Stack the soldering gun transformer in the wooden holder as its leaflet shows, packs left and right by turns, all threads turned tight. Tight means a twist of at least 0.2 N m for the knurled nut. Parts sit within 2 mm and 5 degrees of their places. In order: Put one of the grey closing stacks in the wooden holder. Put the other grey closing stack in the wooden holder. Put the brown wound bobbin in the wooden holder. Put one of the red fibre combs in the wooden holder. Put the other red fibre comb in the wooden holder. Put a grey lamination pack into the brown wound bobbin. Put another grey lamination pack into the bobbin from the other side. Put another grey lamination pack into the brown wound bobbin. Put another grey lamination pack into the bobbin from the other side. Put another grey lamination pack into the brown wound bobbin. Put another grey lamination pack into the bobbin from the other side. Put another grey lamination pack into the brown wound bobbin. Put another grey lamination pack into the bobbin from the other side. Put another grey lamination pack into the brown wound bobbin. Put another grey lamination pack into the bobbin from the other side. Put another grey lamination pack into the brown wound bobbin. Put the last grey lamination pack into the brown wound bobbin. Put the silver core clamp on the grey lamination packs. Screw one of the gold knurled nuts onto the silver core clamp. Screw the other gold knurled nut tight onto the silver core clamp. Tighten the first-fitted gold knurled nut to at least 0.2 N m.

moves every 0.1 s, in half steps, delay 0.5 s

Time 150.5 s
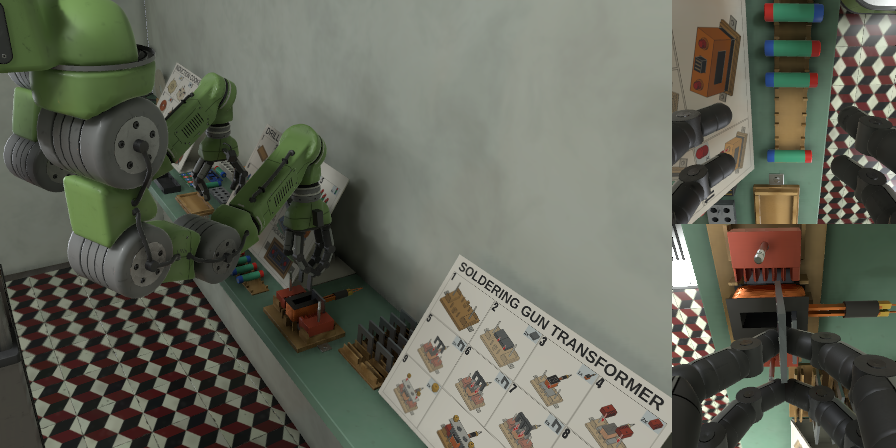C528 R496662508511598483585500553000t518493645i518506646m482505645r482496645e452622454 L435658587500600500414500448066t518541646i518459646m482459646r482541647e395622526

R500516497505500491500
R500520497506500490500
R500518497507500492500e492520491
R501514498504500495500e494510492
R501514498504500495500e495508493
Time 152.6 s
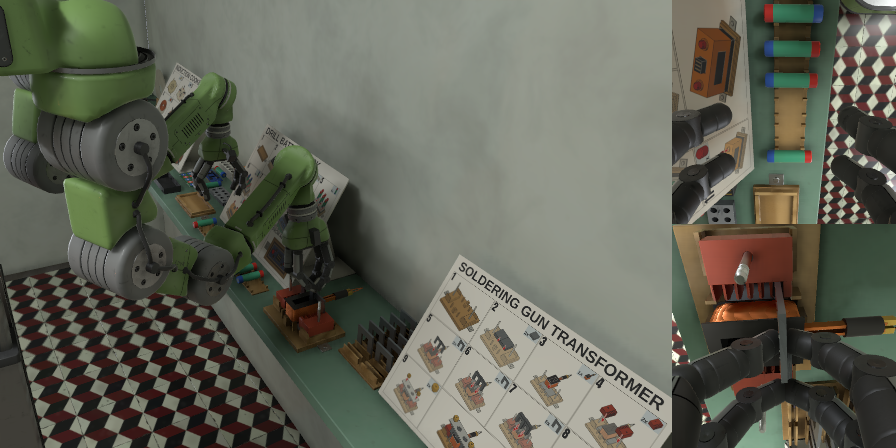C528 R497671508517598488585492553000t518493645i518506646m482505645r482496645e450630451 L435658587500600500414500448066t518541646i518459646m482459646r482541647e395622526

Rt500498499i500502499m500502499r500498499
hold
Rt500499500i500504500m500503500r500496500
Rt500499501m500503501r500496501
R501488496i500503501m500503501r500496501
R506468490501500498500
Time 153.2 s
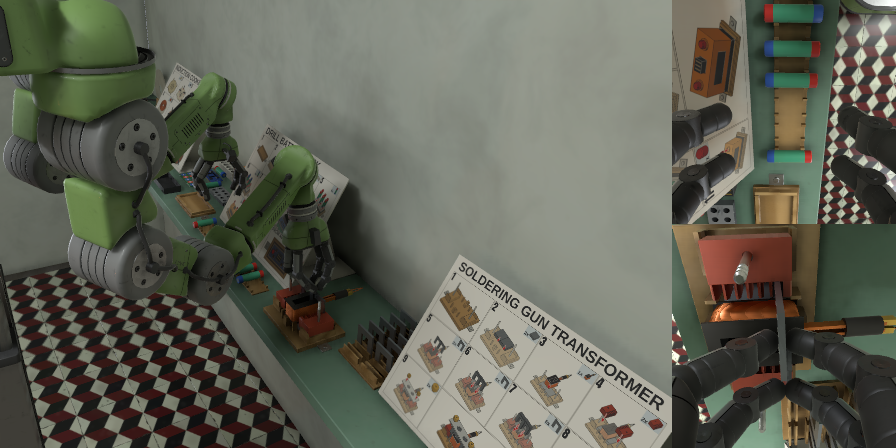C528 R497671508517598488585492553003t518489646i518508646m482508646r482493646e450630451 L435658587500600500414500448066t518541646i518459646m482459646r482541647e395622526

R524462473508498497500t500499501m500502501
R549470450517498496500
R565484435521498494500r500499500
R570496429523498491500
R568512432523498491500
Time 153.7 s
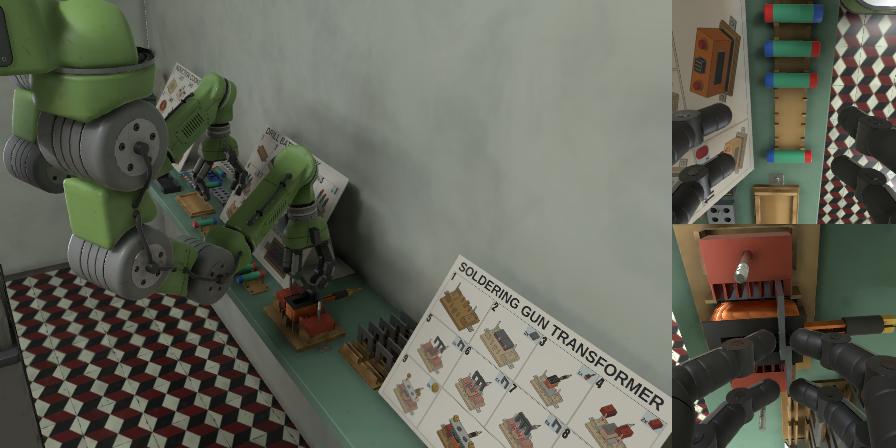C528 R497670508517598488585492553009t518488646i518513646m482512646r482488646e450629450 L435658587500600500414500448066t518541646i518459646m482459646r482541647e395622526

R564530436522498493500
R548544451515498495500
R524552473508500497500
R508542488504500498500
R501520496
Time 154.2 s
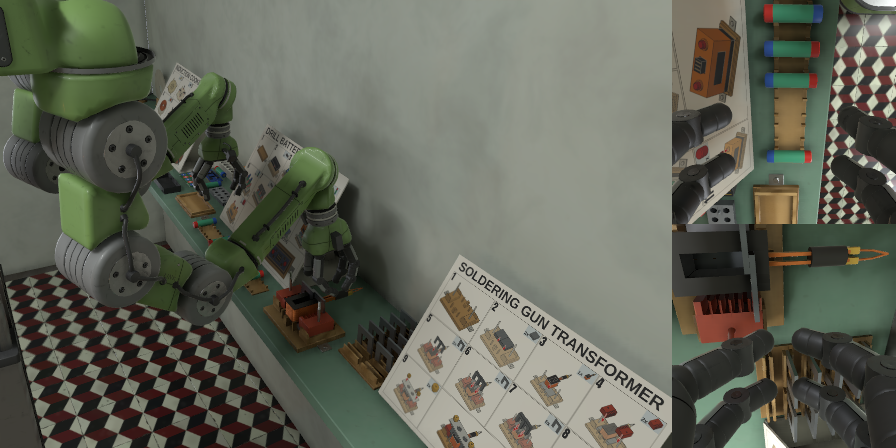C528 R512665494522597506583478552010t518487647i518513647m482513647r482487646e450635437 L435658587500600500414500448066t518541646i518459646m482459646r482541647e395622526

hold
hold
hold
R500512500
R504526501498500499500
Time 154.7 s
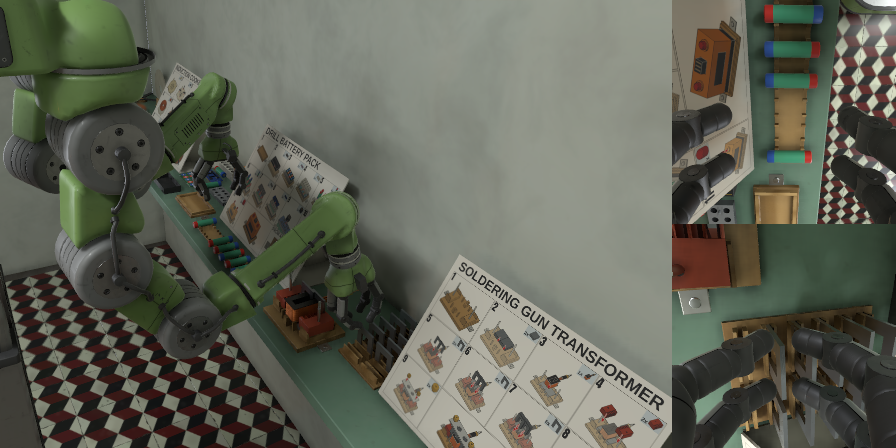C528 R521676486524596516582471550010t518487647i518513647m482513647r482487646e448640431 L435658587500600500414500448066t518541646i518459646m482459646r482541647e395622526

R503530500
R500524500t500503500i500497500m500497500r500502500
R500512500t500506500i500495500m500495500r500504500
R501502498i500495500m500495500r500504500
Rt500506500i500495500m500495500r500504500
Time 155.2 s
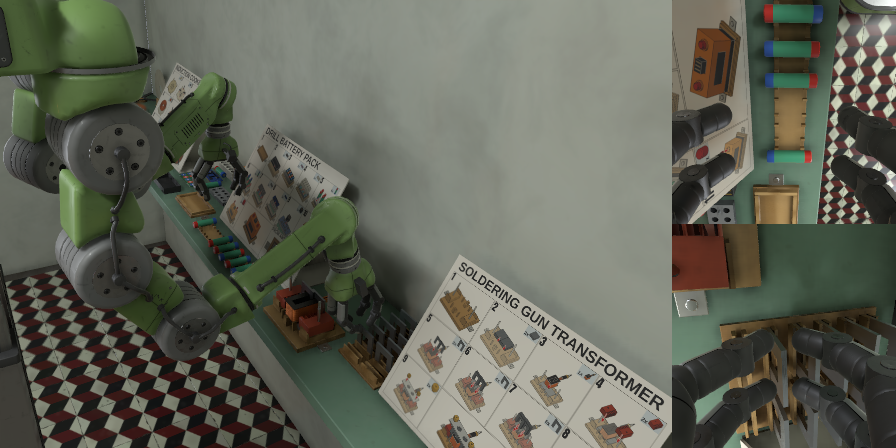C528 R522679486525596515581471550010t518487647i518513647m482513647r482487646e447640431 L435658587500600500414500448066t518541646i518459646m482459646r482541647e395622526

Ri500495500m500495500r500505500
Rt500504498i500494498m500493497r500506498
Rt500513492i500480489m500479488r500520489
Rt500508495i500488493m500487492r500513493
Rt500501499i500497498m500496498r500503498
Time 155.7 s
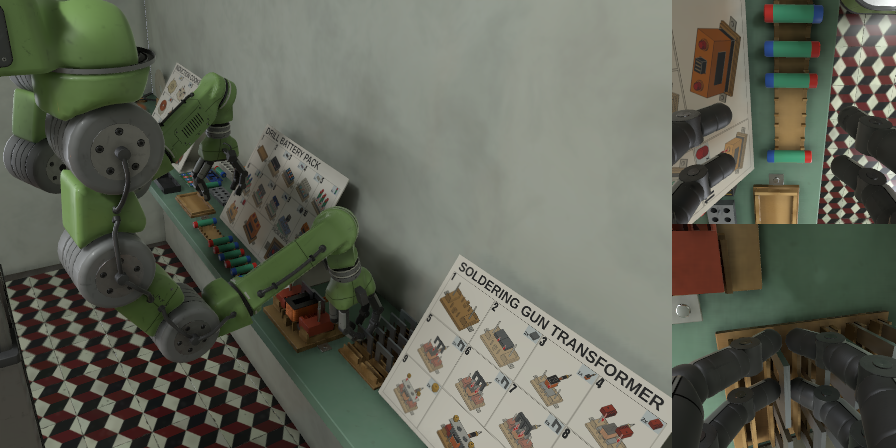C528 R522682486525596515581471550000t518493647i518508647m482509647r482490647e447641431 L435658587500600500414500448066t518541646i518459646m482459646r482541647e395622526

R500498500499500502500i500498498
R503494500491500516500i500498499
R504490501481500531500
R506484502477500538500
R505478504477500538500
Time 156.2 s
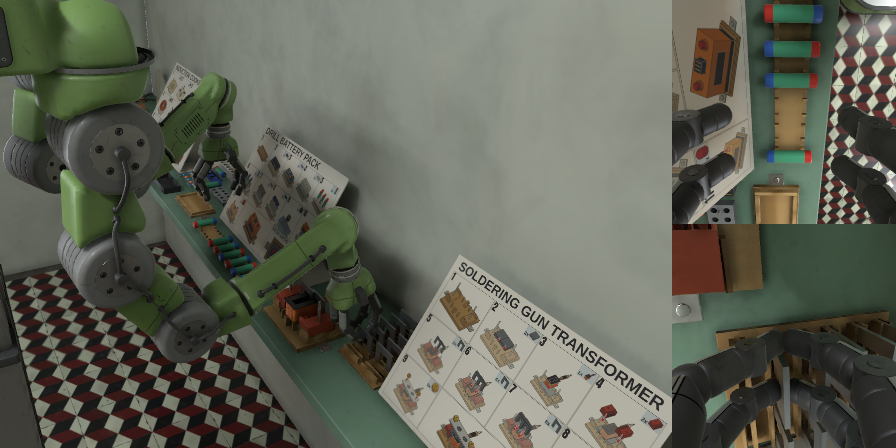C528 R522682486525596515581471550000t518494646i518506646m482507646r482491646e447641431 L435658587500600500414500448066t518541646i518459646m482459646r482541647e395622526

R500454503486500525500
R490432505
R473420513500500500500
R455422527500500497500
R439444542501500496500
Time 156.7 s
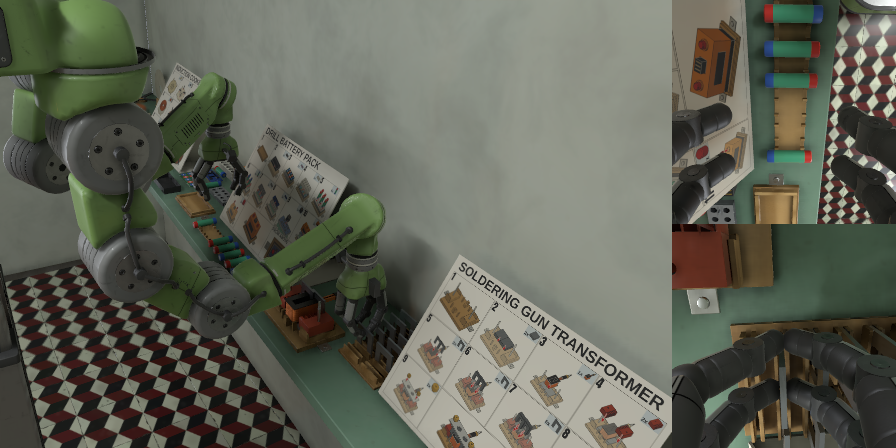C528 R523679487499600499585501552000t518494646i518507646m482507646r482490646e462632442 L435658587500600500414500448066t518541646i518459646m482459646r482541647e395623526

R427470553
R420488558501500498500
R420500555503500497500
R433512543
R452516530503500500500
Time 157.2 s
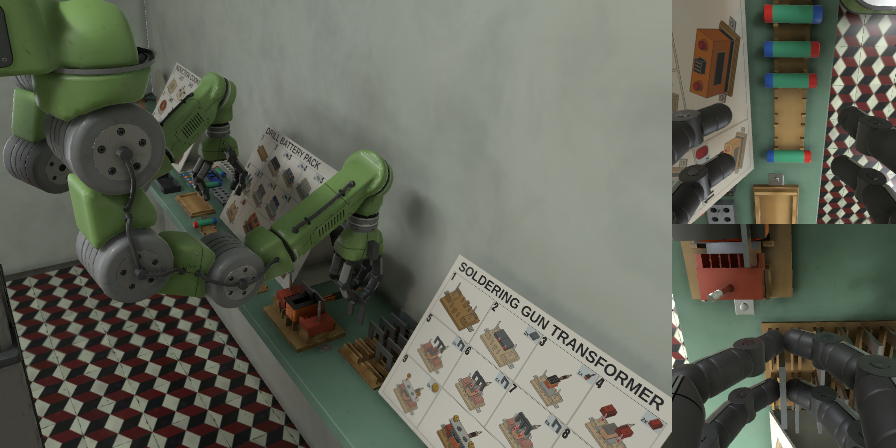C528 R514661493498600498585503553000t518494646i518507646m482507646r482490646e461624445 L434657587500600500414500448066t518541646i518459646m482459646r482541647e395622526

R476510516
hold
R500500497
hold
hold
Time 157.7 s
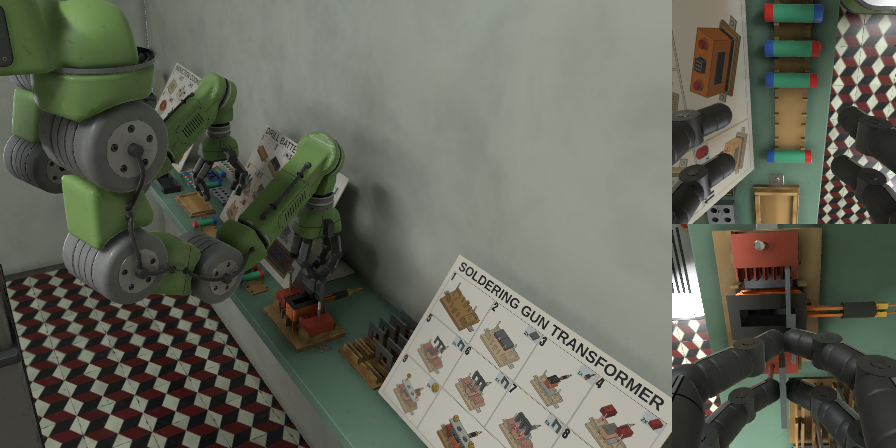C528 R496662506500600500585500552000t518494646i518507646m482507646r482490646e453627448 L435658587500600500414500448066t518541646i518459646m482459646r482541647e395622526

hold
hold
R498506499500500494500
R500514500501500490500
R500518500502500491500
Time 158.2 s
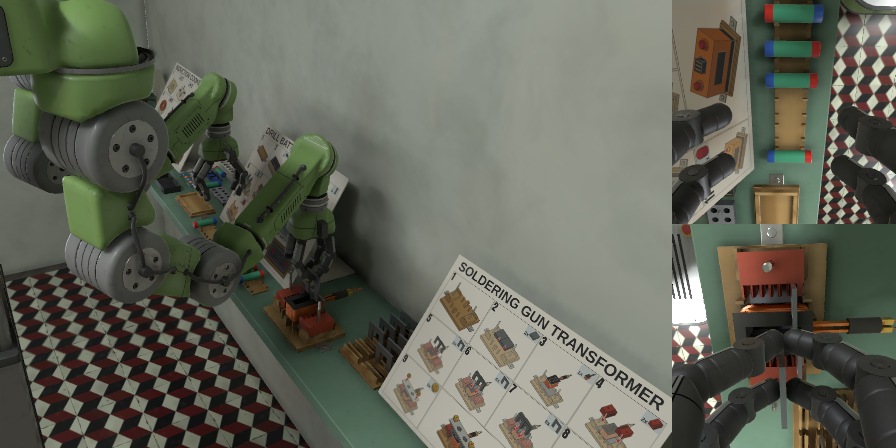C528 R495663507500600500585500552000t518494646i518507646m482507646r482490646e453628448 L435658587500600500414500448066t518541646i518459646m482459646r482541647e395622526

R501516498e495512496
R503514500503500497500e495506493
R503514500504500495500
R501514498
R500512500
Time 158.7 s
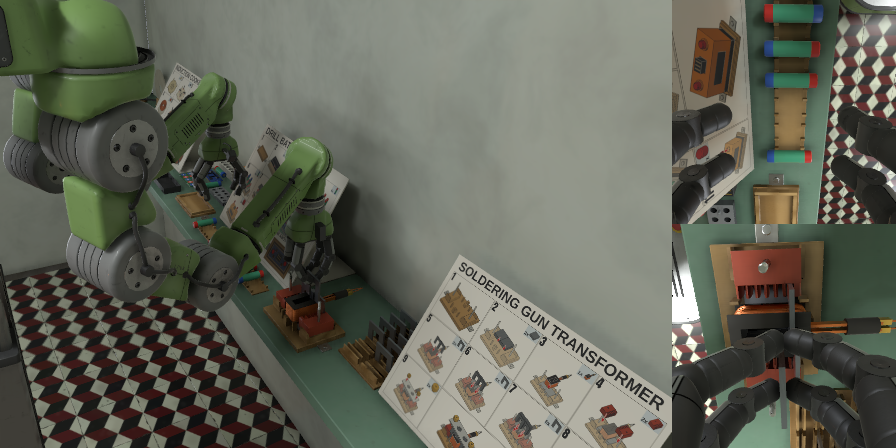C528 R495665507505600501585495552000t518494646i518507646m482507646r482490646e451631447 L435658587500600500414500448066t518541646i518459646m482459646r482541647e395622526

R500512497500500497500
R500512497
R500510497499500504500
R500506497496500507500
hold
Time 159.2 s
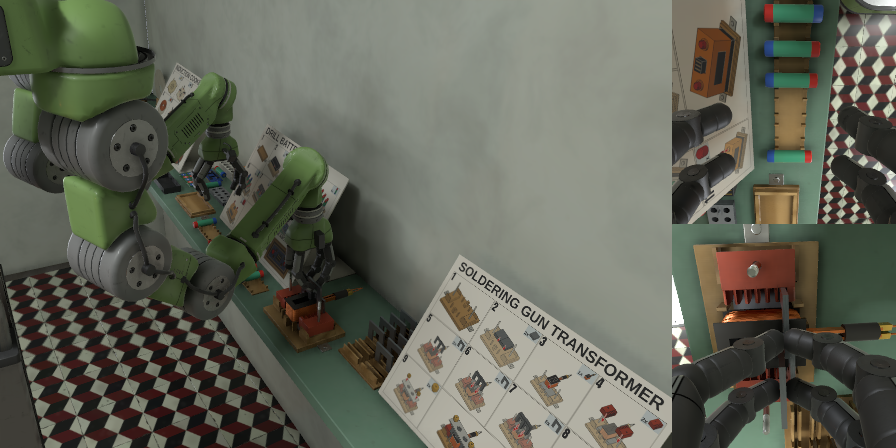C528 R496670508507600502585493552000t518494646i518507646m482507646r482490646e451634446 L435658587500600500414500448066t518541646i518459646m482459646r482541647e395622526

hold
hold
hold
hold
R500500497
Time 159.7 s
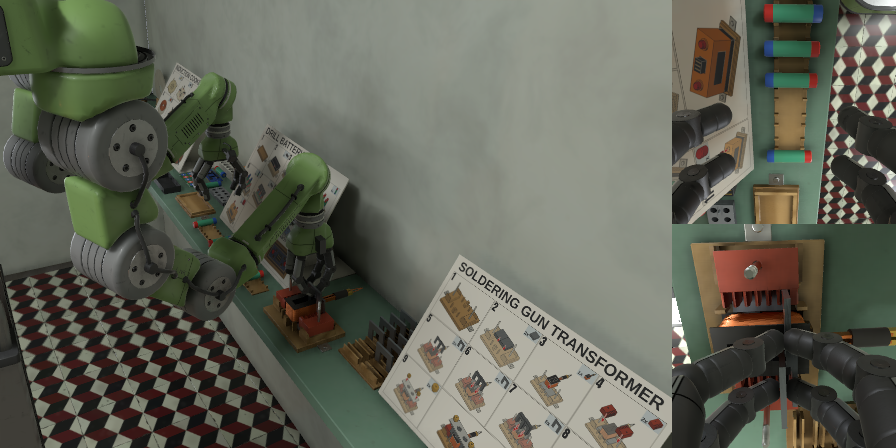C528 R496672508505600500585496553000t518494646i518507646m482507646r482490646e451634447 L435658587500600500414500448066t518541646i518459646m482459646r482541647e395622526

R501500496
hold
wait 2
Rm500497499
Rt500498500i500501499m500501499r500501499
Rt500494500i500505500m500505500r500498500
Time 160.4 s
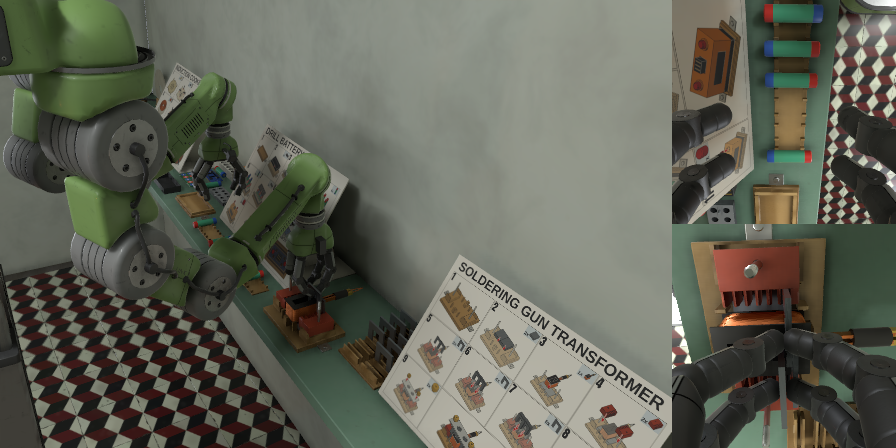C528 R496672507505600500585495552000t518494646i518507646m482507646r482490646e451634447 L435658587500600500414500448066t518541646i518459646m482459646r482541647e395622526

Rt500493501i500506501m500506501r500496501
Rm500505501
Rm500502500
Rr500499500
R500494497
R502476494
R510458485500500497500
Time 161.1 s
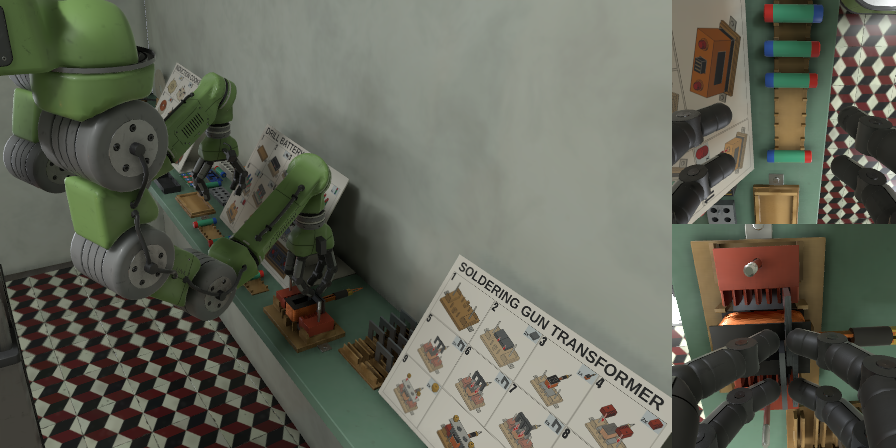C528 R496672507505600500585495552008t518488647i518512646m482512647r482488647e451634447 L435658587500600500414500448066t518541646i518459646m482459646r482541647e395622526

R529462461497500492500
R551478438495502485500
R562490426495502482500
R564496423495502482500
R564500423493502481500
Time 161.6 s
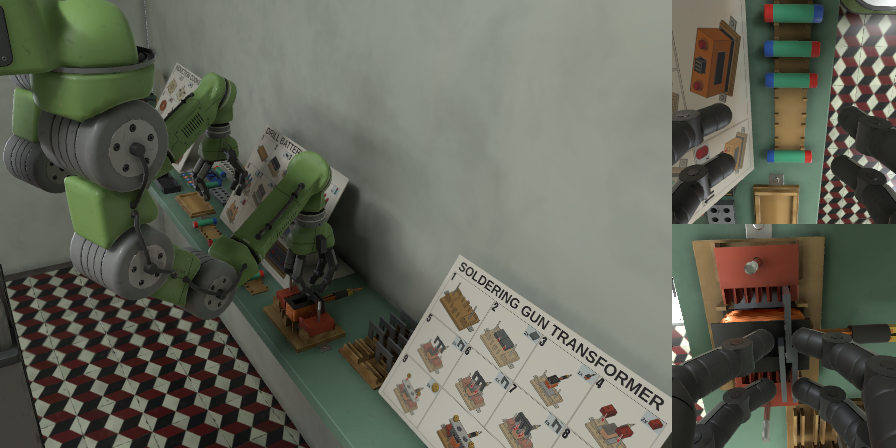C528 R497669507505600500585495552010t518487647i518513647m482513646r482487647e452632447 L435658587500600500414500448066t518541646i518459646m482459646r482541647e395622526

R564500423494504479500
R563500425494504479500
R563502425493502481500
R560514428495502482500
R554526435495502482500
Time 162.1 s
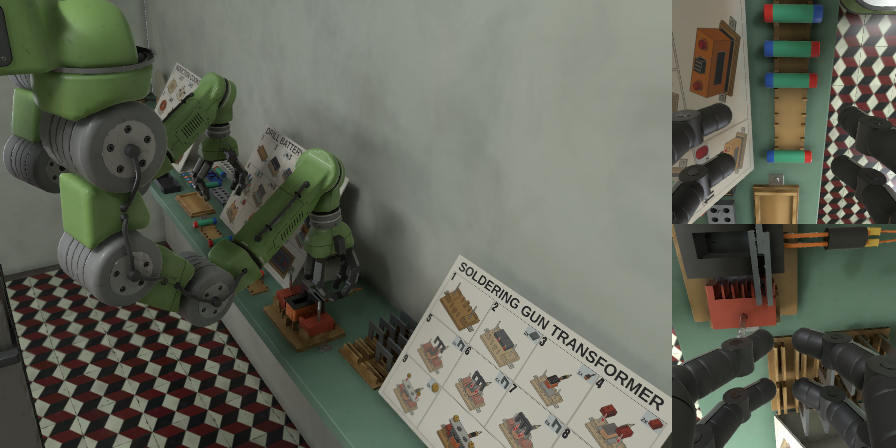C528 R512665490519598496584485552010t518487647i518513647m482513646r482487647e451634439 L435658587500600500414500448066t518541646i518459646m482459646r482541647e395622526

R534540458498502487500
R513548482
R501532496500500497500
R498510499
hold
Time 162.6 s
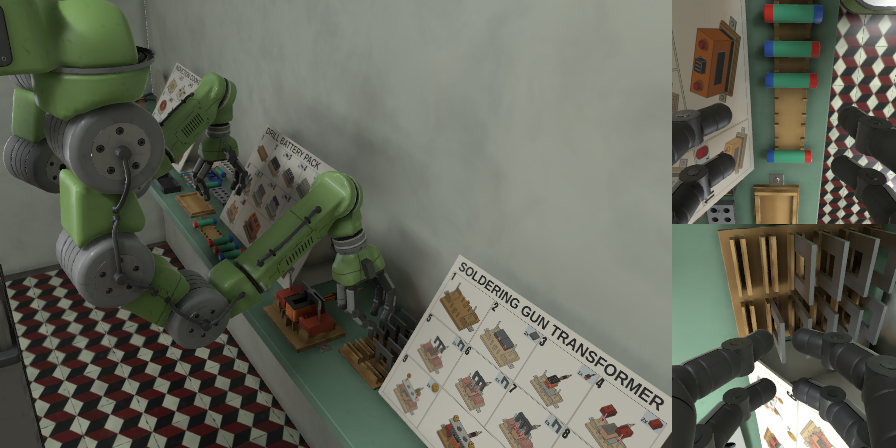C528 R530667470536593491582473550010t518487647i518513647m482513646r482487647e450638432 L435658587500600500414500448066t518541646i518459646m482459646r482541647e395622526

hold
R505512497
R510524495
R507528495
R504526495t500504500i500497500m500498500r500503500
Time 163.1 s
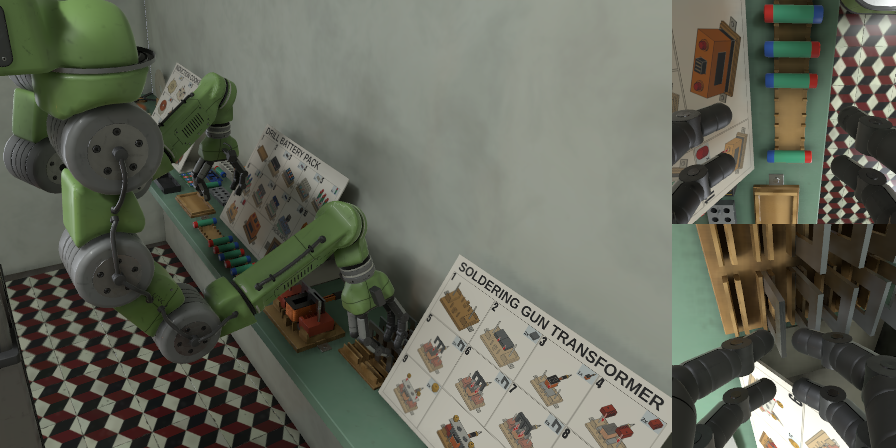C528 R533675466539591490581470550010t518487647i518513647m482513646r482487647e448641430 L435658587500600500414500448066t518541646i518459646m482459646r482541647e395622526

R501514496t500506500i500495500m500495500r500505500
R500504497t500506500i500495500r500505500
Rt500506500i500494500m500495500r500506500
Rt500501499i500499499m500495500r500506499
Rt500507497i500490496m500493497r500508497
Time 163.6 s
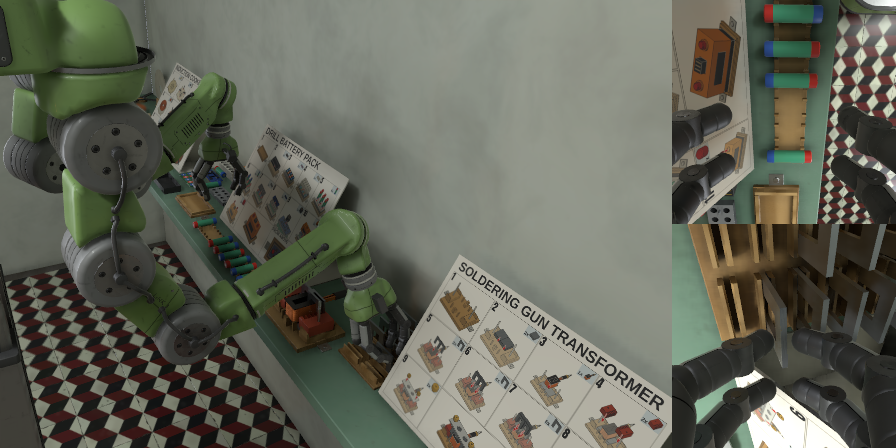C528 R535679466539591490581471550010t518487647i518513647m482513646r482487647e448642430 L435658587500600500414500448066t518541646i518459646m482459646r482541647e395622526

Rt500519489i500472484m500476486r500524485
Rt501530480i500459470m500463471r500538471
Rt501533477i500456465m500460467r500541466
R500498500499500502500r500540467
R503494503488500516500t500531479i500456465m500461469
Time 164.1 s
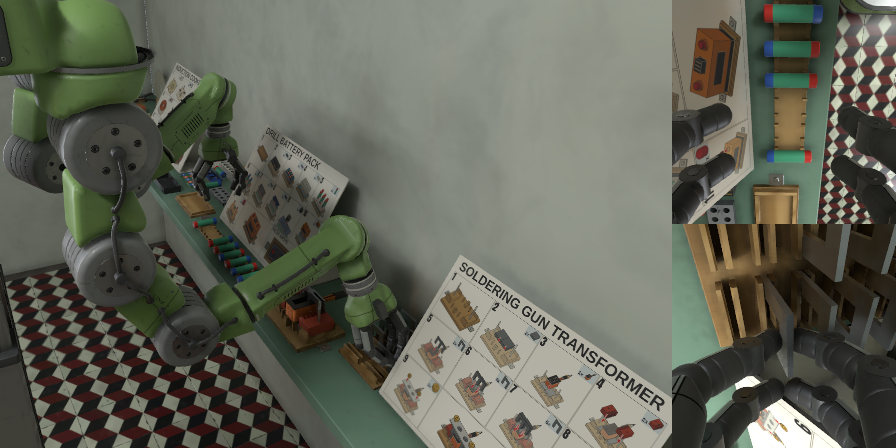C528 R535681465539591490581470550002t518492647i518510647m482507647r482493647e448642430 L435658587500600500414500448066t518541646i518459646m482459646r482541647e395622526

R507488504481500531500t500530479
R506484505477500538500
R505476507478500537500
R499454507487500524500
R489432509
R470422522
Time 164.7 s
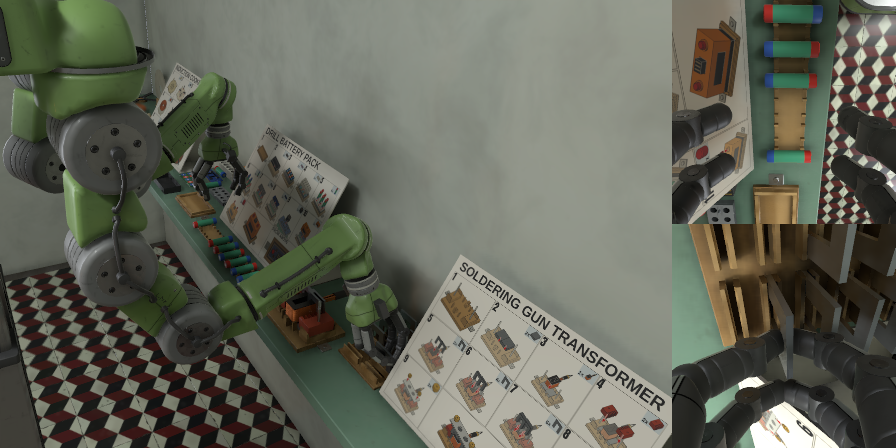C528 R535680465532594485583480552000t518495646i518508646m482505645r482495645e455638434 L434658587500600500414500448066t518541646i518459646m482459646r482541647e395622526

R454426537
R443444554500502497500
R434466564
R428484567501500498500
R427494569
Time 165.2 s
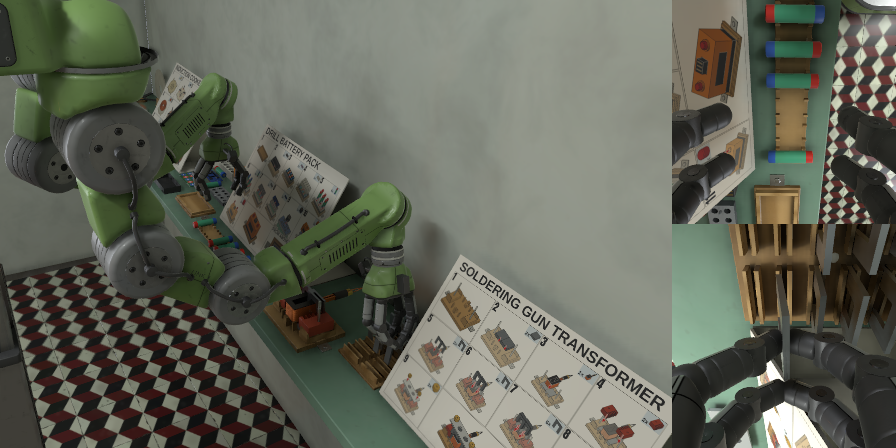C528 R534669468512596473585505553000t518495646i518507646m482505645r482495645e465628442 L435658587500600500414500448066t518541646i518459646m482459646r482541647e395622526

R424500569
R425500568501500498500
R425502568
R429504566504500498500
R443510554
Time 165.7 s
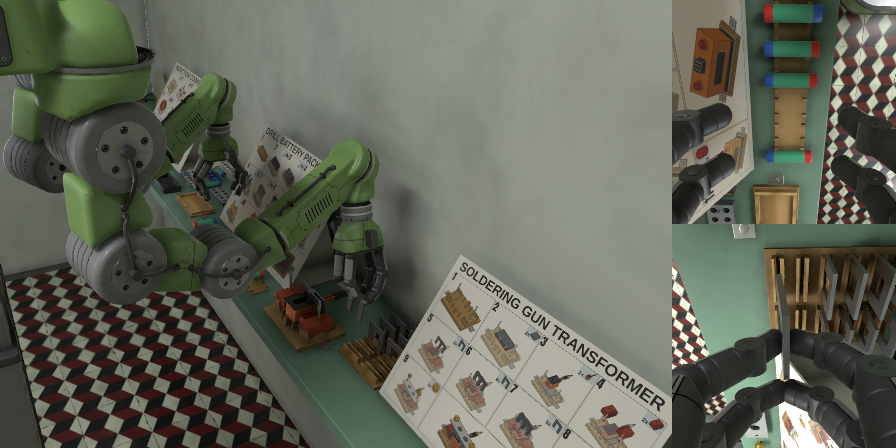C528 R517658484514595474585502553000t518495646i518507646m482505645r482495645e457620447 L435658587500600500414500448066t518541646i518459646m482459646r482541647e395622526

R459516538
R479510518
R492502503
hold
hold
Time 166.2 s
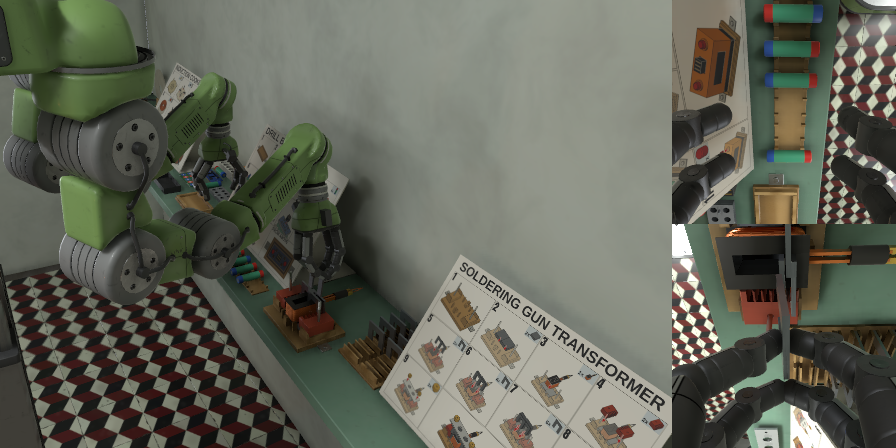C528 R498659503516595475585500553000t518495646i518507646m482505645r482495645e451618454 L435658587500600500414500448066t518541646i518459646m482459646r482541647e395622526

hold
R500500497
R500504497504500495500
R497512495508500488500e486524483
R497518495507500485500e483526480
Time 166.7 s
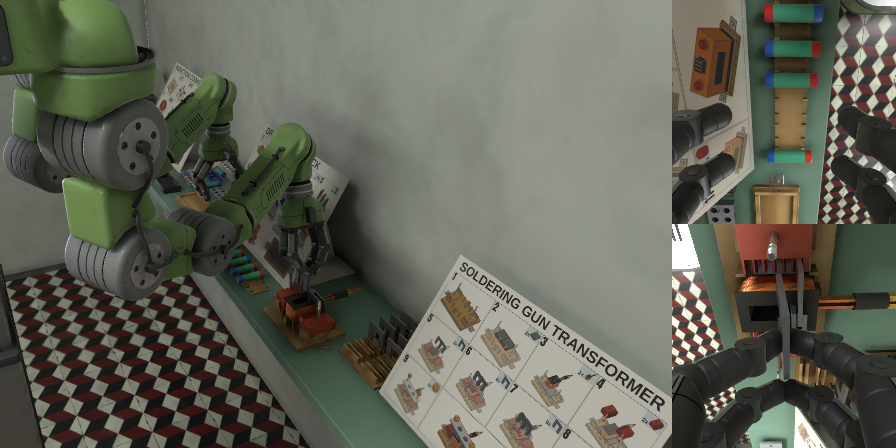C528 R494661507515596475585500553000t518495646i518507646m482505645r482495645e450619455 L435658587500600500414500448066t518541646i518459646m482459646r482541647e395622526

R498518496505500491500
R501516498504500495500
R503514500504500495500
R503514500
R501514498501498498500
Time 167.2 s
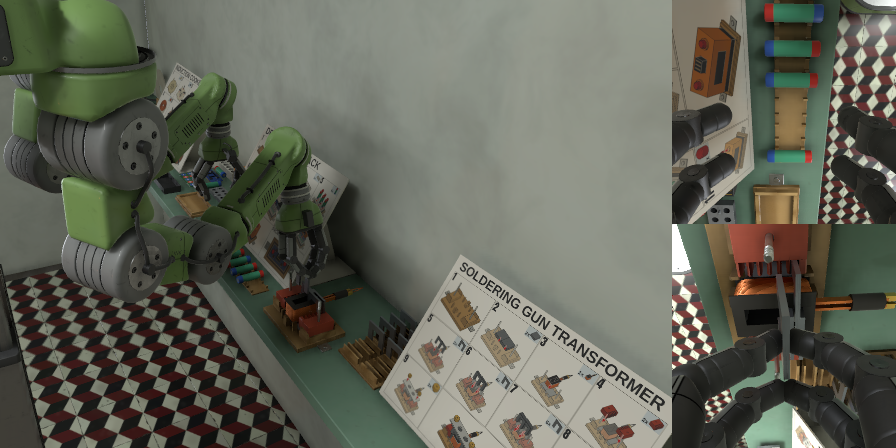C528 R494664507522595479585492553000t518495646i518507646m482505645r482496645e448623452 L435658587500600500414500448066t518541646i518459646m482459646r482541647e395623526

R500512497501500498500
R500512497501500498500
R500510497499500502500
R498506499496500505500
R498504499498500506500
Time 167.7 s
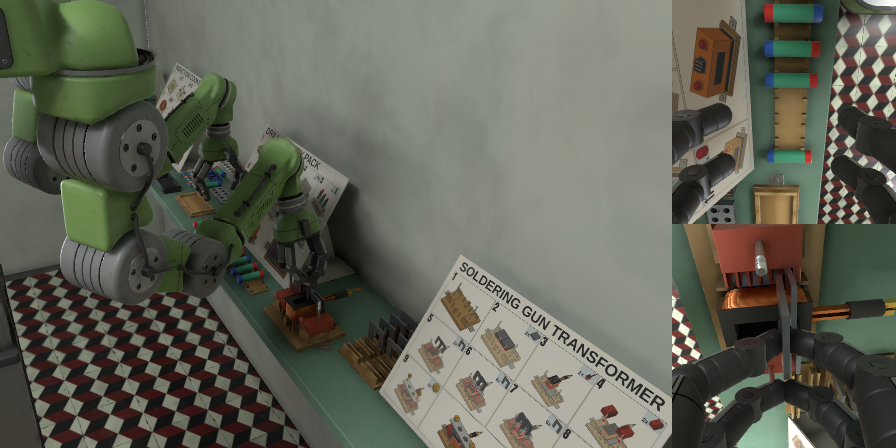C528 R494668507525595481584489553000t518495646i518507646m482505645r482496645e447627451 L435658587500600500414500448066t518541646i518459646m482459646r482541647e395623526

hold
hold
R500498497500500500500
hold
hold
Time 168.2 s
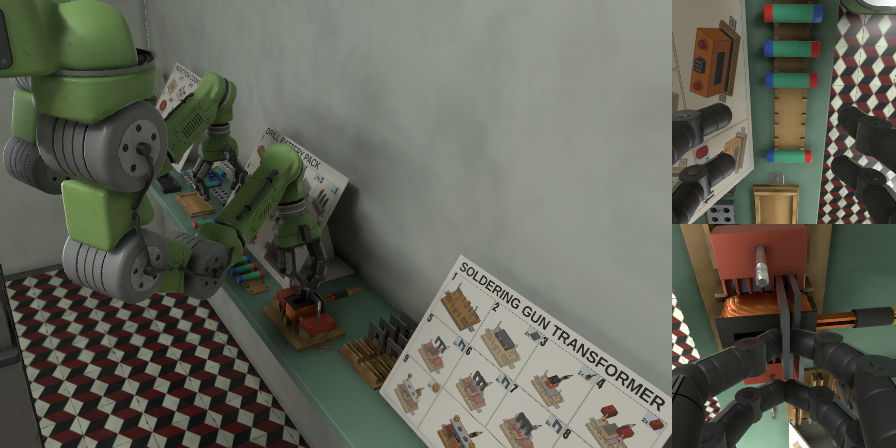C528 R494671507523595480584491553000t518495646i518507646m482505645r482495645e447628452 L435658587500600500414500448066t518541646i518459646m482459646r482541647e395623526

hold
R500498497i501457466
Ri501457466
Ri501457466
Ri501457466
Ri501457466
R500500497t500524486i501465477m500469479r500532478
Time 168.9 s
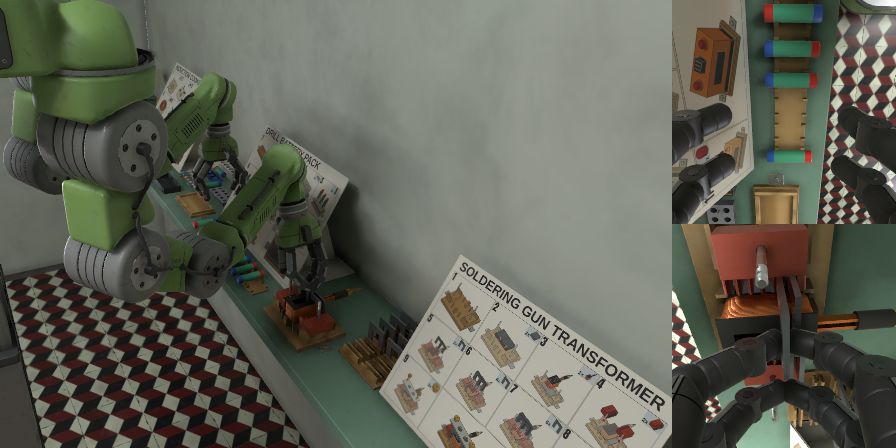C528 R494671507522595479584492553000t518495646i518507646m482505645r482495645e448628452 L435658587500600500414500448066t518541646i518459646m482459646r482541647e395623526

Rt500509496i501486494m500488494r500512494
Rt500499500i500500501m500500501r500499500
Ri500501500m500501500
Rt500499499i500502500m500501500r500499500
Rt500499499i500502499m500502499r500499499
Rt500497499i500503499m500502499r500498499
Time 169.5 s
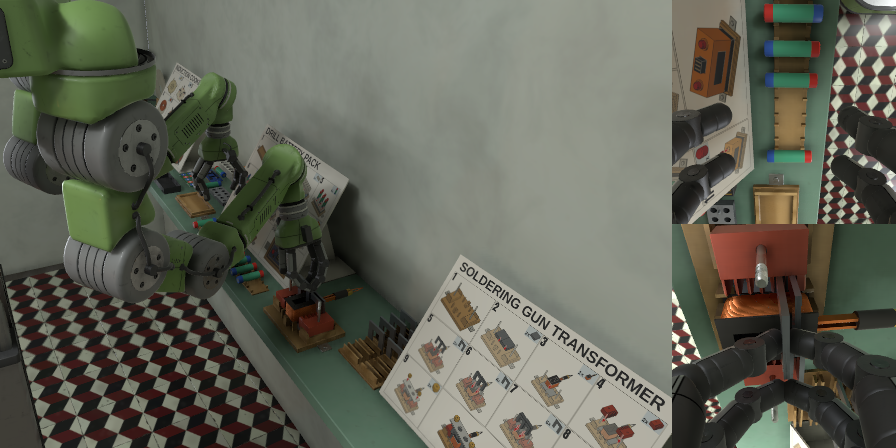C528 R494671507522595479584492553000t518494646i518508646m482505645r482495645e448628452 L435658587500600500414500448066t518541646i518459646m482459646r482541647e395623526

Ri500504499
Rt500498500i500502500m500503500r500497500
Rt500498501i500501501m500504502r500496502
hold
hold
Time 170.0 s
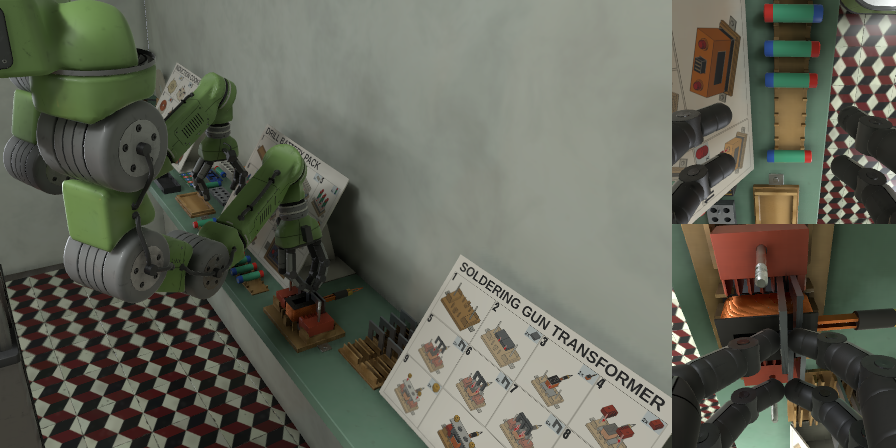C528 R494671507522595479584492553004t518490646i518511646m482508645r482492645e448628452 L435658587500600500414500448066t518541646i518459646m482459646r482541647e395623526

R509484489503498500500m500501500r500499500
R524472481508498499500m500501500r500499500
R550476467517498499500
R575488454523498498500
R584496449527496497500
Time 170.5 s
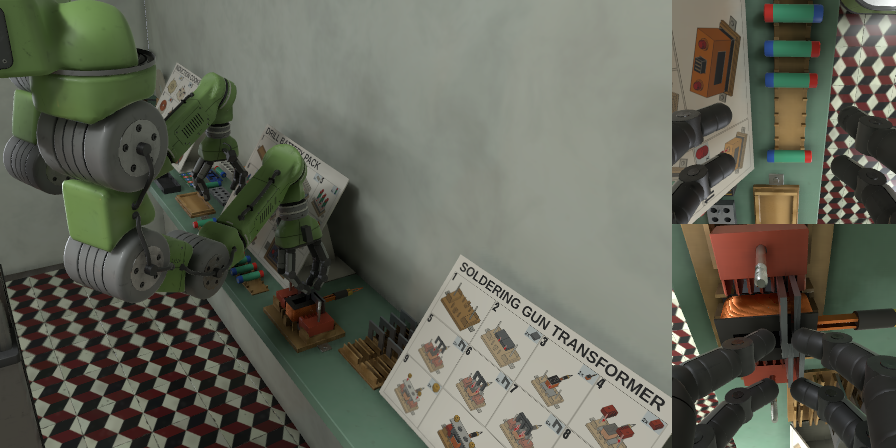C528 R494671507522595479584492553010t518487647i518513647m482512647r482488647e448628452 L435658587500600500414500448066t518541646i518459646m482459646r482541647e395623526

R587502449530496497500
R584512449528496498500
R576524452524496497500
R552536468517498496500
R526540483511500496500
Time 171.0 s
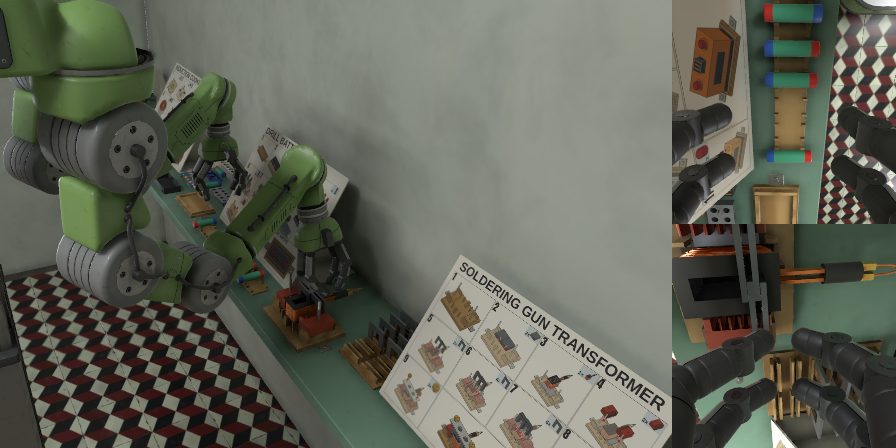C528 R510667499524597496583482553010t518487647i518513647m482513646r482487647e451632443 L435658587500600500414500448066t518541646i518459646m482459646r482541647e395623526

R509526492
hold
hold
hold
R498500499
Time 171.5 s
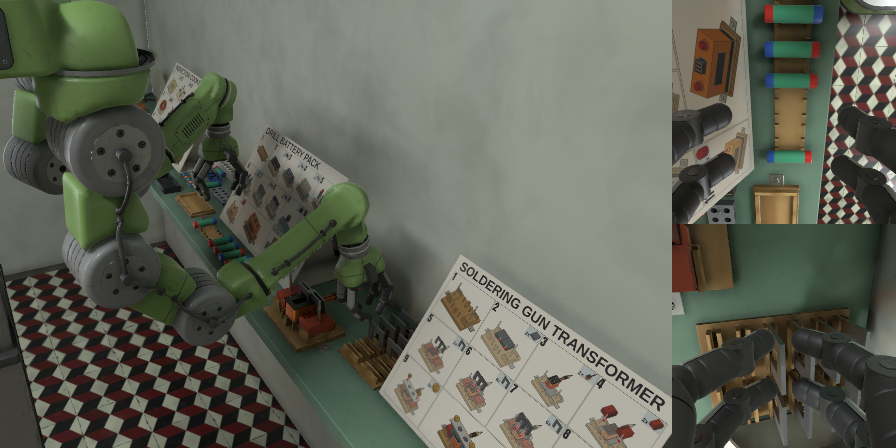C528 R527674490525596515581471550010t518487647i518513647m482513646r482487647e453637435 L435658587500600500414500448066t518541646i518459646m482459646r482541647e395623526

R498502499
R502512501
R504524501
R503528500
R501526498t500503500i500497500m500498500r500503500
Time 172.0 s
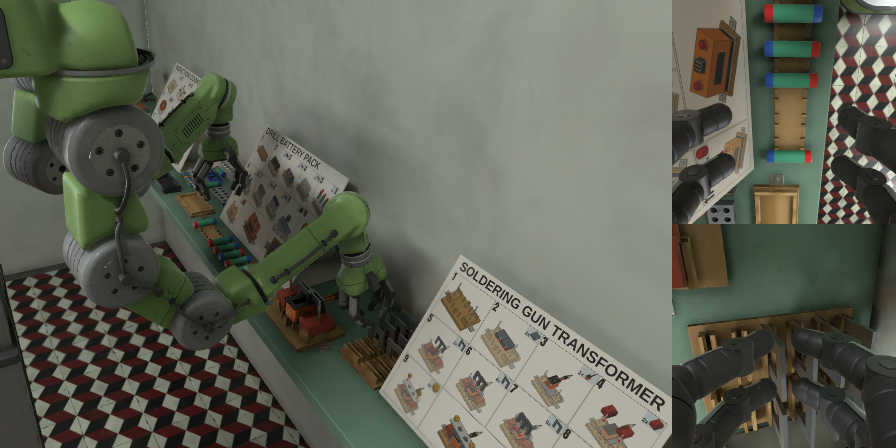C528 R527676489526595516581470550010t518487647i518513647m482513646r482487647e452638435 L435658587500600500414500448066t518541646i518459646m482459646r482541647e395623526

R500514500t500505500i500495500m500495500r500505500
Rt500505500i500495500r500505500
Rt500505500i500495500m500495500r500505500
Rt500501499i500499499m500499499r500502499
Rt500507496i500488494m500487494r500513494
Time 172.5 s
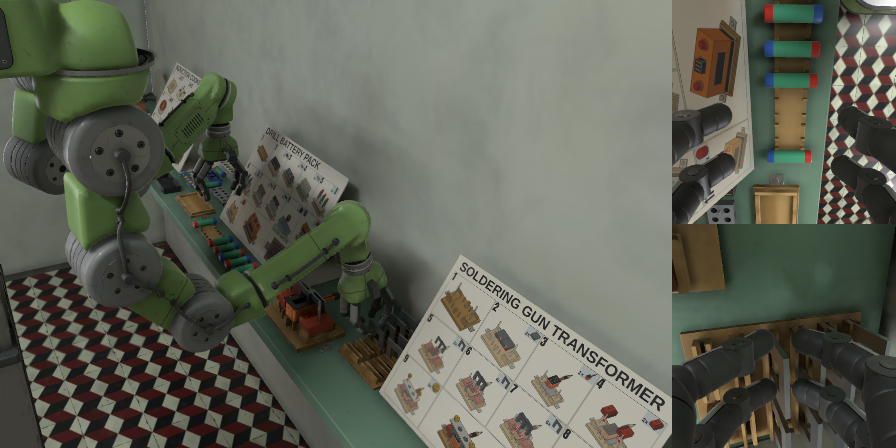C528 R528681490525595515581470550008t518488647i518512647m482513646r482487647e452639434 L435658587500600500414500448066t518541646i518459646m482459646r482541647e395623526

Rt500518489i500473483m500472483r500528483
Rt500521487i500469480m500468479r500533479
Rt500514493i500479488m500477487r500523487
R501498498497500503500t500506497i500490495m500487494r500514494
R503494500490498518500t500499500i500500499m500497499r500504499
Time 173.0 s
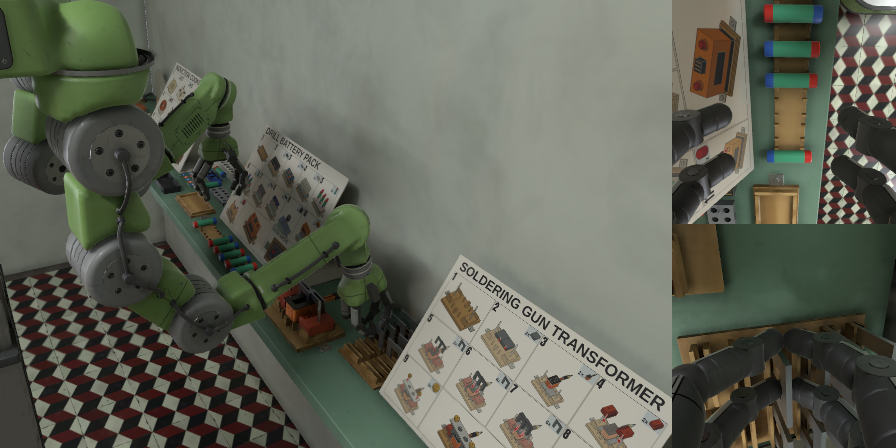C528 R528682490526595516581470550000t518494646i518507646m482509646r482492647e452639434 L435658587500600500414500448066t518541646i518459646m482459646r482541647e395623526

R506488502480498533500t500498500i500501500r500504499
R507482504477500538500
R505474504478500537500
R499452502486500522500t500512494i500483491m500479490r500521489
R494424500t500524485i500468477m500465476r500536475
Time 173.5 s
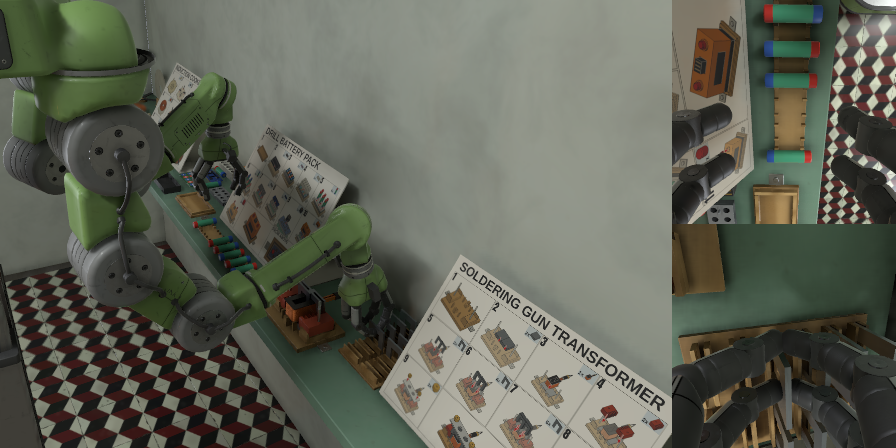C528 R528682490520597512583476551000t518494645i518506645m482508646r482492646e455637437 L435658587500600500414500448066t518541646i518459646m482459646r482541647e395623526

R479408503t500526482i500465472m500461470r500540469
R465406509t500519488i500473482m500469479r500532478
R445422521501500498500t500512493i500482489m500477487r500524486
R427442532t500504497i500492496m500486494r500515493
R412468537501500498500t500497501i500502501m500496499r500506498
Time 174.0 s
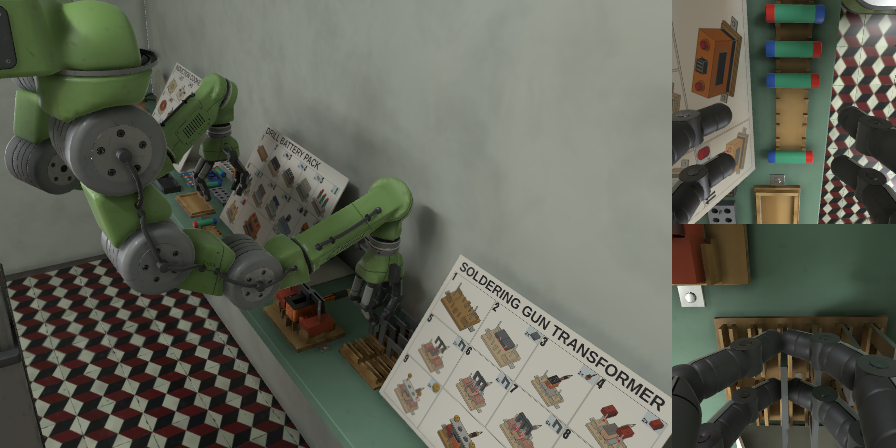C528 R528672491496600497585505553000t518494644i518504644m482507646r482493646e470625447 L435658587500600500414500448066t518541646i518459646m482459646r482541647e395623526

R405490539501500498500t500496500i500504501m500498499r500504498
R403512538501500498500t500497500i500504501r500504498
R410528536503500497500t500505498i500494497m500489495r500512494
R438542523t500518491i500476485m500472483r500529482
R467548511t500528483i500463472m500459469r500541468
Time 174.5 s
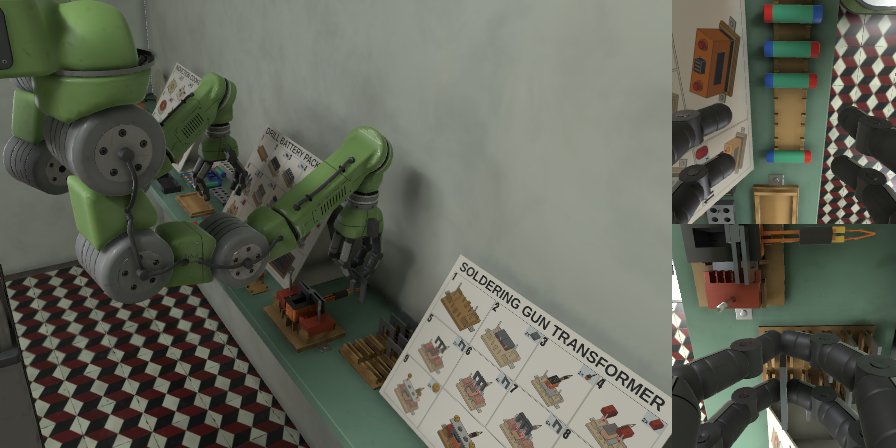C528 R512653497498600499585502553000t518492644i518505644m482507646r482492647e461617447 L435658587500600500414500448066t518541646i518459646m482459646r482541647e395623526

R489532504t500524484i500467475m500461471r500540470
R498510499t500517489i500475483m500469479r500532478
Rt500510494i500483491m500477487r500524487
Rt500503497i500492496m500485493r500516492
Rt500497501i500503501m500495498r500506498
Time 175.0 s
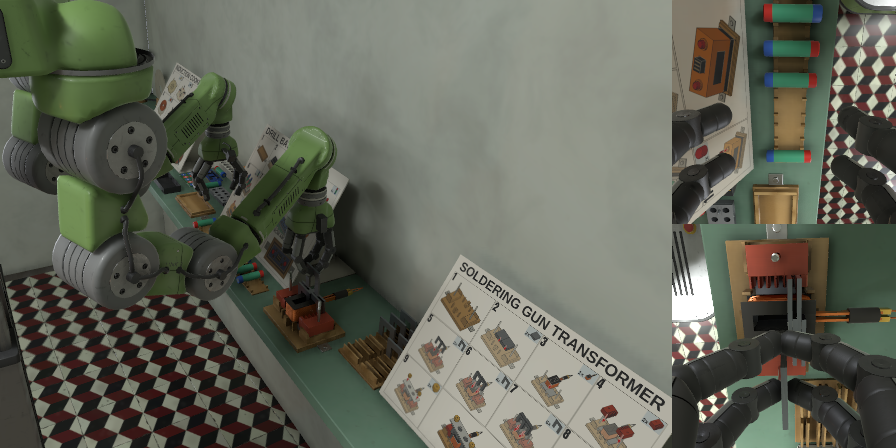C528 R493662505500600500585500553000t518494643i518504643m482507645r482493645e451626446 L434658587500600500414500448066t518541646i518459646m482459646r482541647e395623526

Rt500496501i500506502m500497499r500503498
Rm500497499r500504499
Rt500505498i500493497m500487494r500514494
Rt500519490i500474484m500471482r500530481
Rt500529482i500462470m500458467r500542466
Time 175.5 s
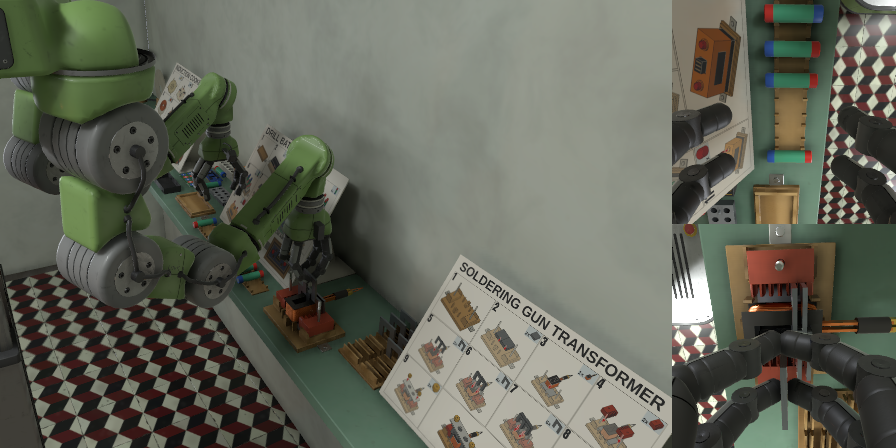C528 R493663505500600500585500553000t518492643i518505643m482507646r482492646e451627446 L435658587500600500414500448066t518541646i518459646m482459646r482541647e395623526

R498500499t500522486i500469478m500462473r500538472
R498508499500500494500t500515491i500477486m500470481r500530481
R500516500499500492500t500508495i500486492m500478488r500522488
R500518500t500502499i500495498m500487494r500513494
R502514501501500496500t500495502i500505503m500497499r500504499e497508497
